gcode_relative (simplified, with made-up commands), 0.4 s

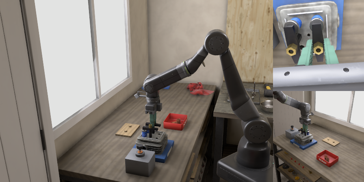R 466 283 150, 0 0 -100, 58 -82 0, 20. Base. Camera -633 1105 785, 79 -52 -31, -56 -83 -4

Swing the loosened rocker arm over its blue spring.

G91 G1 X0.1 Y0.0 Z0.9 A0.0 B0.0 C0.0 S35.1
